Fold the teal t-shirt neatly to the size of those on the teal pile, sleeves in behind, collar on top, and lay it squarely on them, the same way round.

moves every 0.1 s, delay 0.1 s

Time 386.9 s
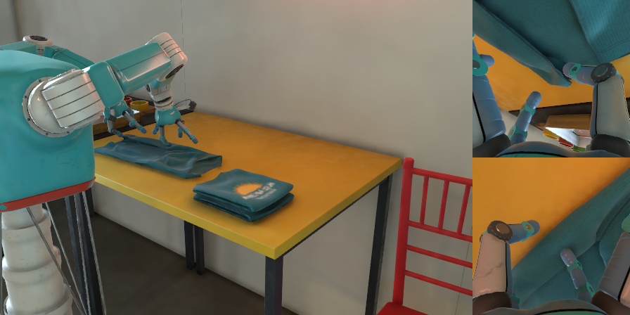C521 R447625624517596524444529423040t500473623i596500608m500526623r408500613e454543547 L404618633525591533446541427040t500527623i596500609m500473623r404500608e331554654

hold
R499500499
R498499497
R497499495
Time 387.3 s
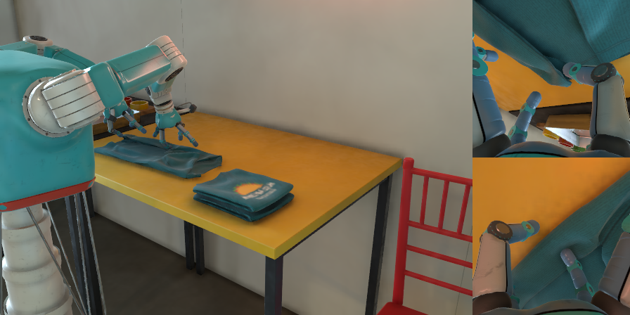C521 R447627624517596524444529423040t500473623i596500608m500526623r408500613e453545547 L404618633525591533446541427040t500527623i596500609m500473623r404500608e331554654

R497498494
R497498494m500501500
R497499495
R497499495
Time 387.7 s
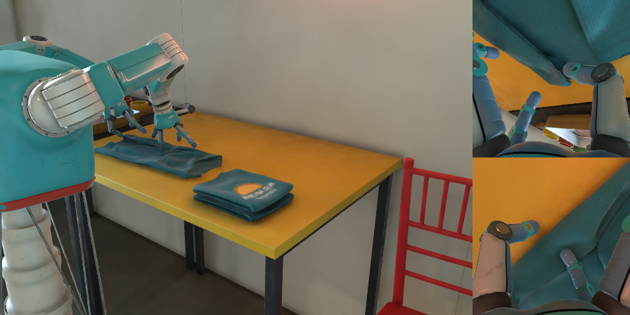C521 R446627622517596524444529423039t500473623i596500608m500526623r408500613e454543547 L404618633525591533446541427040t500527623i596500609m500473623r404500608e331554654

R497498495m500502500
R497498494m500502501
R497499494
R497498495m500502501
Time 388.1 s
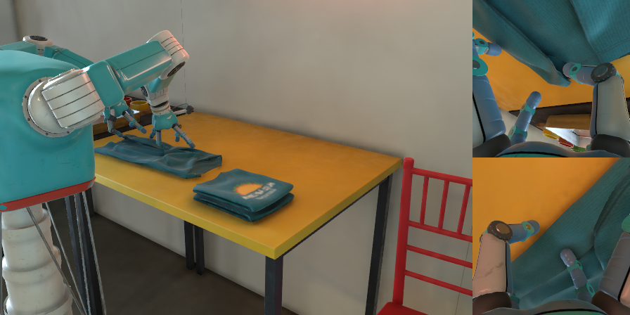C521 R445627620517596524444529423040t500473623i596500608m500527623r408500613e455541546 L404618633525591533446541427040t500527623i596500609m500473623r404500608e331554654

R497494497
R498489498
R499487499m500501500
R500487499m500499499
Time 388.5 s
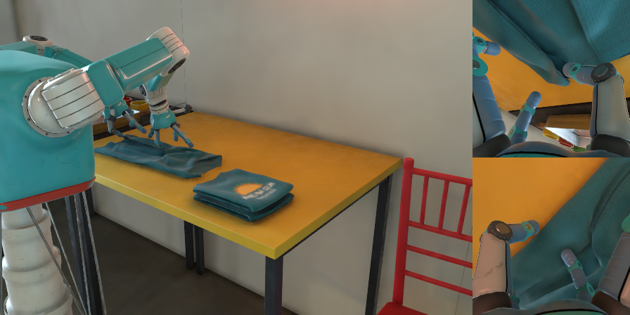C521 R444625619517596524444529423041t500473623i596500608m500528624r408500613e455538545 L404618634525591533446541427040t500527623i596500609m500473623r404500608e331554654

R500487499
R499487499m500499500
R499487500
R499487500
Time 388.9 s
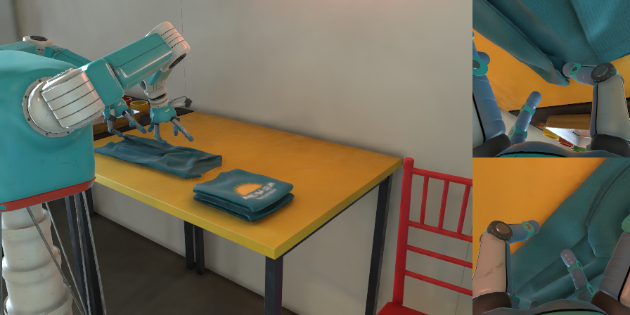C521 R444620619517596524444529423040t500473623i596500608m500527623r408500613e456535545 L404618633525591533446541427040t500527623i596500609m500473623r404500608e331554654

hold
hold
hold
R500498499
hold
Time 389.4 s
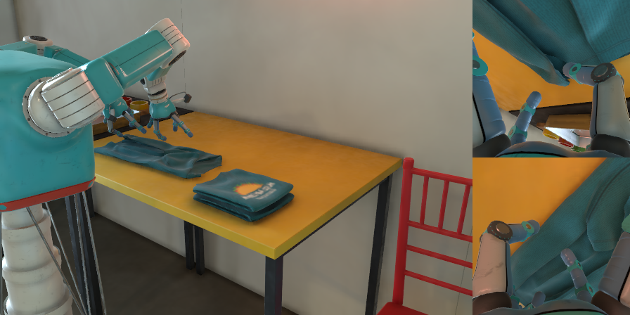C521 R444617619517596524444529423040t500473623i596500608m500527623r408500613e456534544 L404618634525591533446541427040t500527623i596500609m500473623r404500608e331554654

R500495499t500495500m500505500e497494500 L500497499t500508500m500492500
R501489498e499491498 L500494499
R501484497 L499492499
R503483496 L499491499
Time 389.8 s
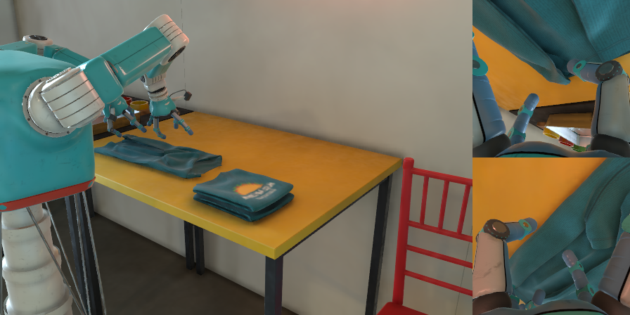C521 R445615619517596524444529423048t500469623i596500608m500530623r408500613e455532544 L404617633525591533446541427053t500534623i596500609m500467623r404500608e331553654

R502482497 L500493499499496500500
R502483497 L500497499496488499500
R505486493500503500500 L500501498495483499500
R508490486499509502500 L499502498494481499500
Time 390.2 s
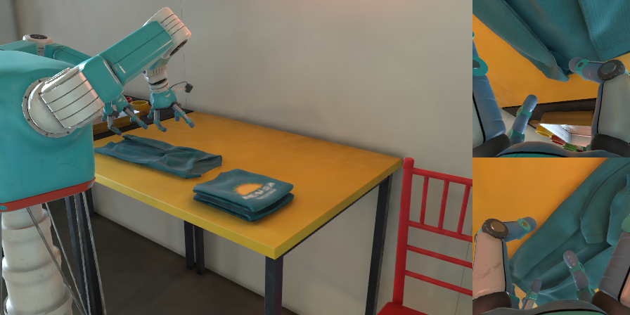C521 R447608617517596524442529424050t500468623i596500608m500532623r408500613e458527541 L404615633520592532458538418056t500535623i596500609m500465623r404500608e333553654

R511492482498513504500 L500501497494481498500
R512494481498515504500 L500501497495481498500
R512494480498515504500 L500501498495481499500
R512494480498514504500 L499500498494481499500
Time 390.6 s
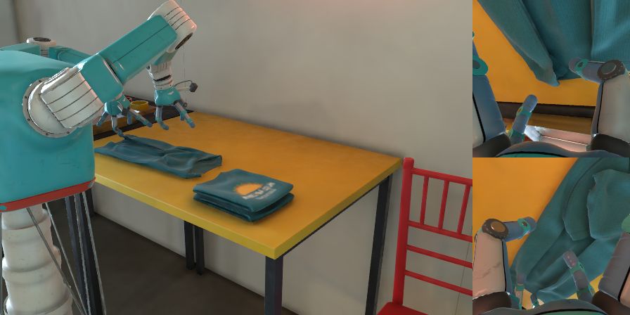C521 R451605609516597518426524437050t500468623i596500608m500532623r408500613e462523536 L404617632513595529484531406056t500535623i596500609m500465623r404500608e335555653

R512493481498514504500 L499501498494481499500
R512493481498514504500 L499501498495482499500
R512494481498514504500 L500501498495482498500
R512494481498515504500 L500501498494481498500
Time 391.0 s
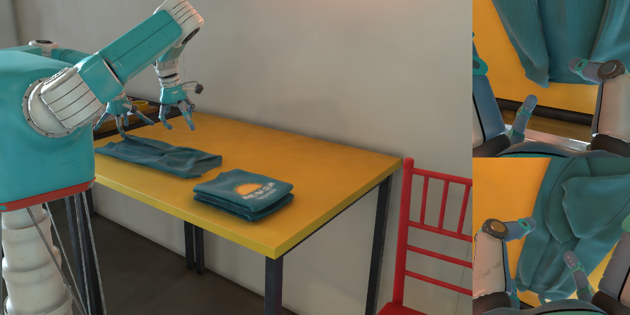C521 R456603601513598513413518453050t500468623i596500608m500532623r408500613e467519530 L404617632507597524511523403056t500535623i596500609m500465623r404500608e337557653

R512494481498515503500 L499501498494481499500e501501500
R512494481498514503500 L499501498495482499500
R512493480498514504500 L500501498495482498500
R512493480498514504500 L500501498494481498500
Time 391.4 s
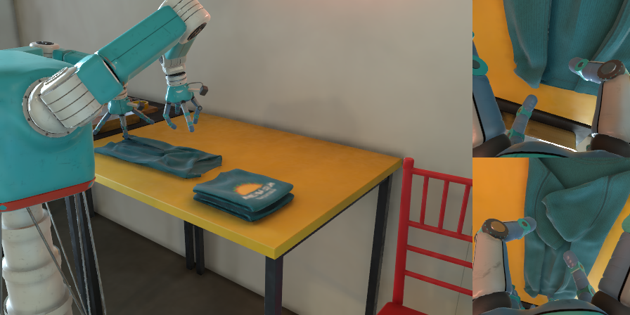C521 R461601592510599507404512473050t500468623i596500608m500532623r408500613e471517524 L404619631502599516537514408056t500535623i596500609m500465623r404500608e337559653

R512493481498514504500 L500501498494481499500
R512494481498514504500 L499501498495481499500
R513494481498515504500 L499501498495482499500
R512494481498515504500 L499501498495482499500
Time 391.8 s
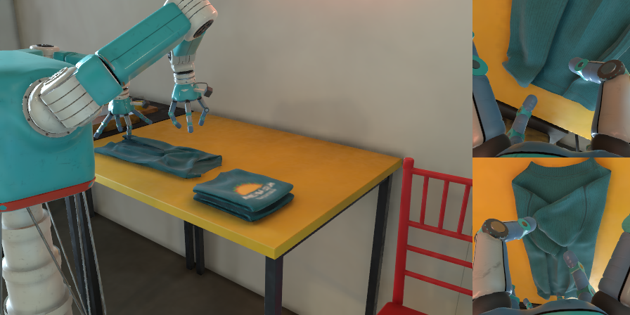C521 R466599584505600503400505494050t500468623i596500608m500532623r408500613e475514517 L404620630500600508562507422056t500535623i596500609m500465623r404500608e337561653

R512494481498514504500 L499501498495481498500
R512494480498514504500 L499501498494481498500
R510495485498511503500 L499500499495486499500
R504497493 L499499499498493500500
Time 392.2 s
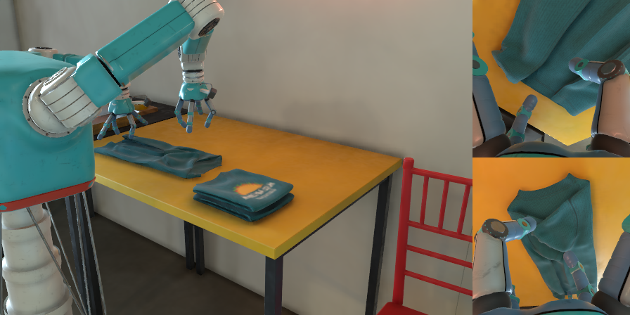C521 R471597576500600500401500514050t500468623i596500608m500532623r408500613e479513510 L404620629500600500580500440056t500535623i596500609m500465623r404500608e335563653

R500498498
R499498499500500500500
hold
hold
R499499499 L499499500 B500500499
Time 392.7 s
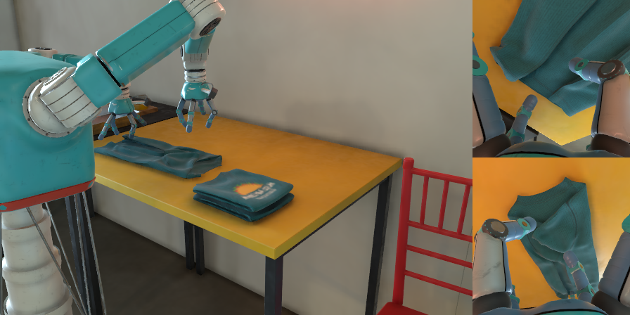C521 R471597576499600500401499515050t500468623i596500608m500532623r408500613e479513510 L404620629500600500581500441056t500535623i596500609m500465623r404500608e335563653

R500499498 L498499500 B500500497
R501499497500501500500 L497499500 B500500494
R501498496 B500500491
R501498495 L497498500500499500500 B500500489
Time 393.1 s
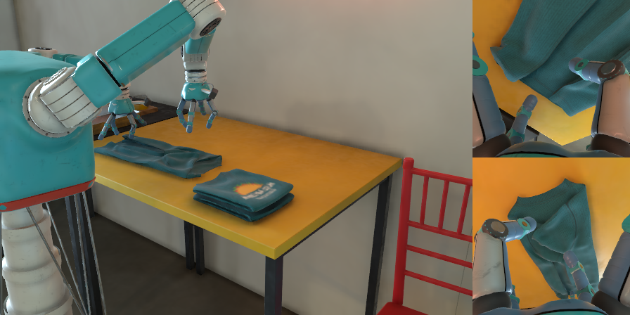C521 R472597574499600500401499516050t500468623i596500608m500532623r408500613e479513508 L404621629500600500580500440056t500535623i596500609m500465623r404500608e336563654

R502498495500501499500 L495498500 B500499488
R502499496 L494499501500498500500 B500499487
R501499497500501500500 L492499502500498499500 B500498486
R501499496 L491498502500498499500 B500498485
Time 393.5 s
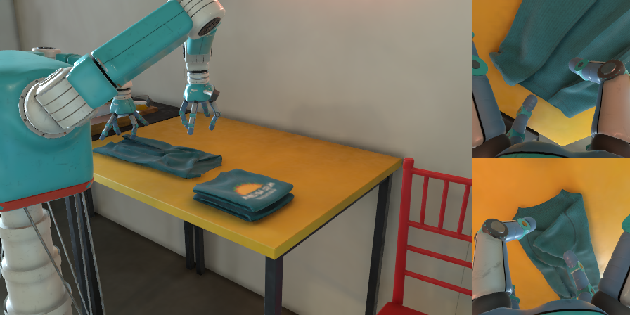C521 R474597569500600500402500520050t500468623i596500608m500532623r408500613e478512503 L405621629500600500580500440056t500535623i596500609m500465623r404500608e338562655

R501498496 L490498502500497500500 B500497484
R501498496 L489499502500497500500 B500496483
R501498497500501500500 L488499502500497500500 B500496482
R502499496 L487499502500497500500 B500495481
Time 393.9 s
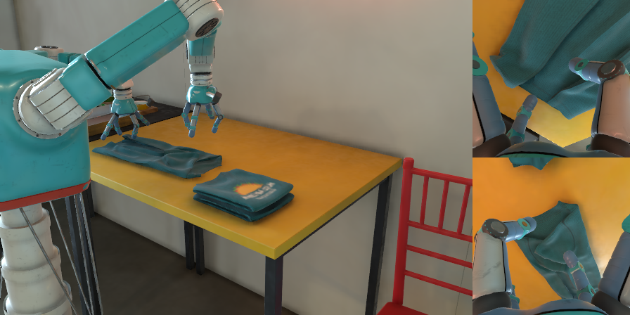C521 R477597563500600500403500526050t500468623i596500608m500532623r408500613e478512496 L406621629501600500579499439056t500535623i596500609m500465623r404500608e339562658

R502499496 L487498503500496500500 B500494479
R501499495 L486498503500496500500 B500493478
R501498496500501500500 L485499504500496500500 B500492477
R501498496 L484499504500496500500 B500492476
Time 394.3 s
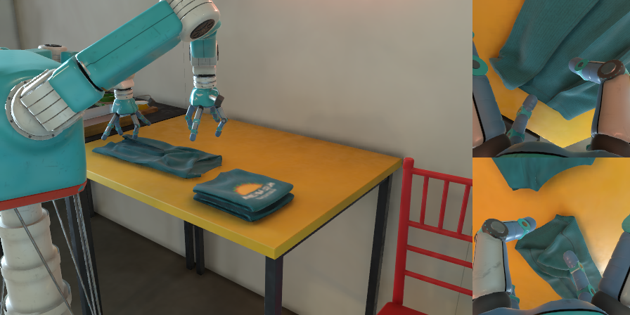C521 R480597555500600500405500532050t500468623i596500608m500532623r408500613e476512488 L407621628500600500579499438056t500535623i596500609m500465623r404500608e341561661

R501498496 L484498503501496500500 B501491475
R501499496 L484498503501496500500 B501490475
R501499497e499497498 L484499504500495500500 B501489475
R500499497 L482499504500495500500 B502488473
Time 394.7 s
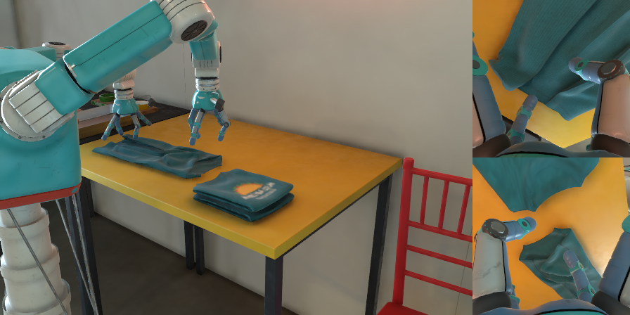C521 R482597546499600500408500539050t500468623i596500608m500532623r408500613e472512480 L407621628500600500579500438056t500535623i596500609m500465623r404500608e344559664

R500498496 L482498504500496500500 B503487473
L482499505500495500500 B503486476
R501499499 L480499505500495500500 B503485475
R500497498 L480499504500495500500 B503484474
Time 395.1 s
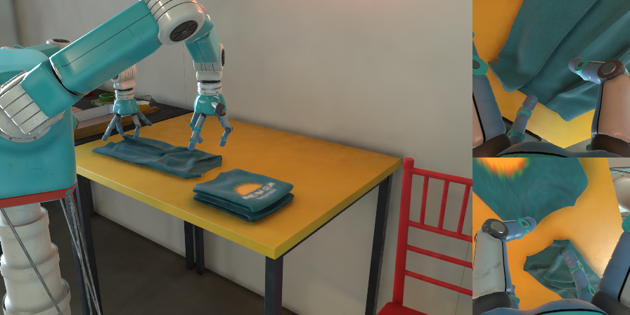C521 R483597537499600500411500546050t500468623i596500608m500532623r408500613e469511471 L407621628501600500578500438056t500535623i596500609m500465623r404500608e346557667

R500498497 L481499504500495500500 B503483475
R500499498 L482499505500495500500 B503482476
R500499499 L481499505500495500500 B503481477
L481498504500496500500 B503480478
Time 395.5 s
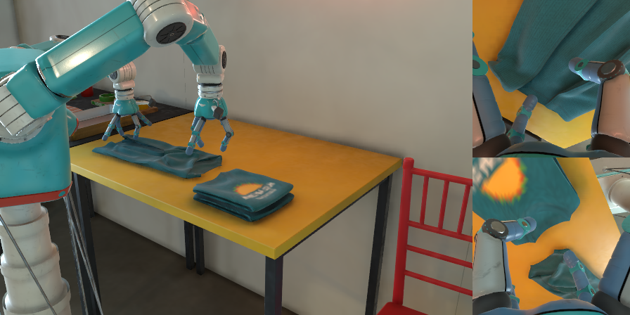C521 R484597527499600500415500553050t500468623i596500608m500532623r408500613e465511464 L407621628501600500578500438056t500535623i596500609m500465623r404500608e349554669

L481498504500496500500 B503479478
R500498499 L482499504500495500500 B503478479
L483499504500495500500 B503477481
R500499500500499500500 L483499504500496500500 B503477482
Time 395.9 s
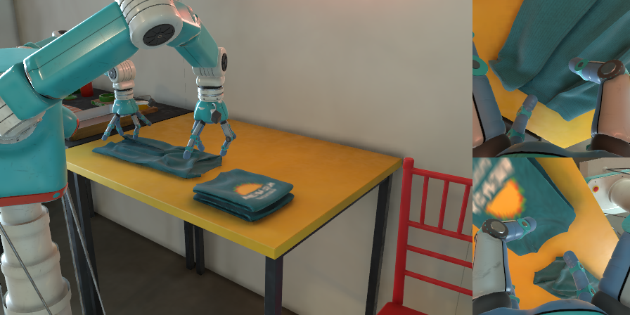C521 R485597520499600500419500559050t500468623i596500608m500532623r408500613e461511458 L407621628501600500578500438056t500535623i596500609m500465623r404500608e351550671

L484498504500496500500 B503476483
L484498503500496500500 B503475484
R500498500 L486499503500497500500 B502474486
R500498501 L487499503500497500500 B502474487
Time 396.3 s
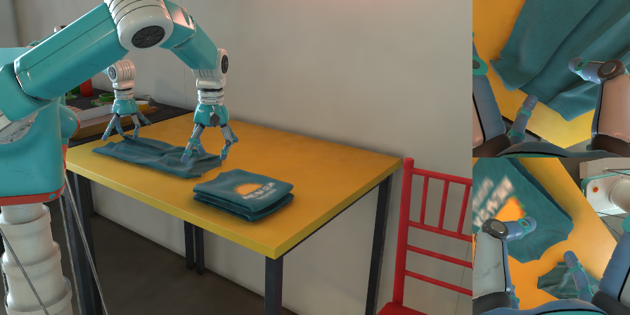C521 R485597515499600500421500561050t500468623i596500608m500532623r408500613e458512455 L407620628501600500579500438056t500535623i596500609m500465623r404500608e351547672

R499498501500499499500 L487499502500497500500 B502473485
R500499499 L491499501500498500500 B502473488
R500499501 L491499502500498500500 B502472490
L490498502500498500500 B502472491
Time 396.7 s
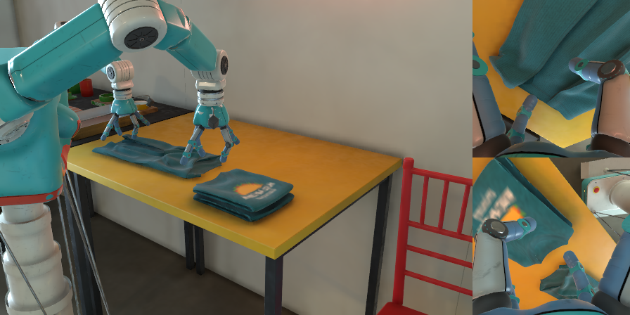C521 R485597511500600500423500564050t500468623i596500608m500532623r408500613e456512452 L406621629501600500579500439056t500535623i596500609m500465623r404500608e352543672

R499498502500499500500 L491498501500498500500 B501471494
R499499502 L493499501500498500500 B501471495
R499499502 L494499501
R500499502 L497499500500499500500e496505500
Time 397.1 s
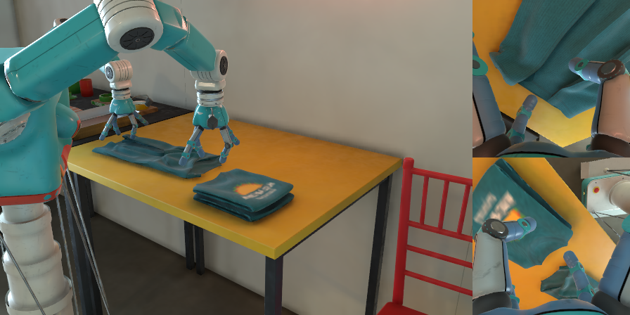C521 R485597510500600500424500565050t500468623i596500608m500532623r408500613e455512451 L405621629501600500580500440056t500535623i596500609m500465623r404500608e352541672

R500498503501499500500 L496499500500499500500e494510501
L496499501e494509501
R500498501500499500500 Le497505500
hold
